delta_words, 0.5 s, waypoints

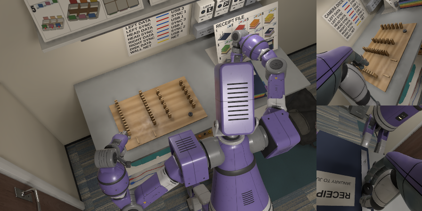R 392 1345 901, 0 100 0, -14 0 -99, 34, tips 15 22 124, 24 71 125, 7 71 125, -10 40 66. L -193 1177 397, 0 100 0, -20 0 -98, 96, tips 15 12 123, 21 -106 124, 4 -106 125, -13 -107 122. Base. Camera 1432, -3 89 46, 100 4 0

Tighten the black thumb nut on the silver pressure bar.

R right 1 near 2 cw 1 close 34t503530491i499482497m499483495r500500497 L right 0
